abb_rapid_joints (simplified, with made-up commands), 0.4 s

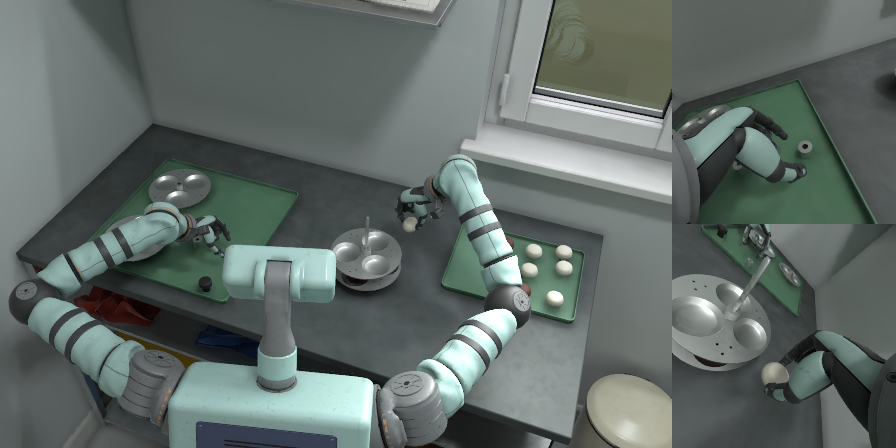R joints 95 61 -31 78 128 -107 11, 662 -211 109, 1 -1 -100, 50 87 0, 16, tips 13 19 104, 13 57 105, 5 38 53. L joints 79 91 -42 117 102 -61 78, 592 219 54, 0 -47 -88, -100 1 0, 27, tips 13 -12 104, 13 -66 105, 6 -37 62. Torso joints 66. Base. Camera -476 -177 1155, 73 9 -68, 12 -99 0
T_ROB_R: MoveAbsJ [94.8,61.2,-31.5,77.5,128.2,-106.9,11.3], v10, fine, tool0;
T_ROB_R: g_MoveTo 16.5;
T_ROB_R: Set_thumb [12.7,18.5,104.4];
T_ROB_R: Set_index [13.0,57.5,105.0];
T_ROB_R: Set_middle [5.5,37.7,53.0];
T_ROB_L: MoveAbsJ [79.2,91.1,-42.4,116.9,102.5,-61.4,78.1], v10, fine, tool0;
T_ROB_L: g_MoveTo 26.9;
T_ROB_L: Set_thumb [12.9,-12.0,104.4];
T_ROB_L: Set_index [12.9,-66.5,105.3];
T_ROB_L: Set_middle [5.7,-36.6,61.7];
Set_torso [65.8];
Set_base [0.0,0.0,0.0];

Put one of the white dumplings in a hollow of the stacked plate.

T_ROB_R: MoveAbsJ [96.5,56.6,-33.7,84.0,128.0,-105.0,15.0], v200, fine, tool0;
T_ROB_R: g_MoveTo 1.5;
T_ROB_R: Set_thumb [13.8,26.7,103.5];
T_ROB_R: Set_index [13.9,49.9,103.2];
T_ROB_R: Set_middle [5.5,37.8,52.9];
T_ROB_L: MoveAbsJ [79.3,91.0,-42.4,116.9,102.5,-61.6,78.2], v10, fine, tool0;
T_ROB_L: g_MoveTo 27.0;
T_ROB_L: Set_thumb [12.7,-11.6,104.4];
T_ROB_L: Set_index [12.9,-67.2,105.3];
T_ROB_L: Set_middle [5.7,-36.6,61.8];
Set_base [0.0,0.2,0.0];
